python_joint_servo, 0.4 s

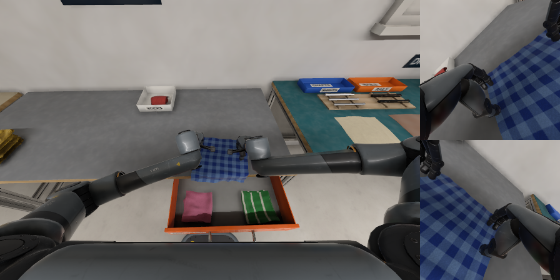R joints 58 68 -96 125 16 -62 102, 500 -150 841, 0 0 -100, 100 -5 0, 49, tips 17 14 124, 27 80 125, 6 80 124, -16 81 121. L joints 29 38 -60 113 9 -76 68, 524 54 841, 1 1 -100, -100 8 -1, 50, tips 17 -13 124, 27 -80 125, 6 -80 125, -16 -80 121. Torso joints 672. Base. Head 0 52. Camera 125 0 1420, 62 0 -79, 0 -100 0
right.servo_j([1.020, 1.186, -1.680, 2.182, 0.287, -1.082, 1.783])
right.gripper.move(0.049)
right.move_thumb(0.017, 0.014, 0.124)
right.move_index(0.027, 0.080, 0.125)
right.move_middle(0.006, 0.080, 0.124)
right.move_ring(-0.016, 0.081, 0.121)
left.servo_j([0.506, 0.666, -1.044, 1.971, 0.161, -1.322, 1.182])
left.gripper.move(0.050)
left.move_thumb(0.017, -0.013, 0.124)
left.move_index(0.027, -0.080, 0.125)
left.move_middle(0.006, -0.080, 0.125)
left.move_ring(-0.016, -0.080, 0.121)
torso.move(0.672)
base.move(0.000, 0.000, 0.000)
head.move(-0.002, 0.908)

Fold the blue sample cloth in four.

right.servo_j([0.984, 1.205, -1.683, 2.225, 0.249, -1.131, 1.833])
right.gripper.move(0.050)
right.move_index(0.026, 0.080, 0.125)
right.move_ring(-0.016, 0.080, 0.121)
left.servo_j([0.466, 0.682, -1.061, 2.016, 0.113, -1.319, 1.199])
left.move_middle(0.006, -0.079, 0.125)
head.move(0.000, 0.908)
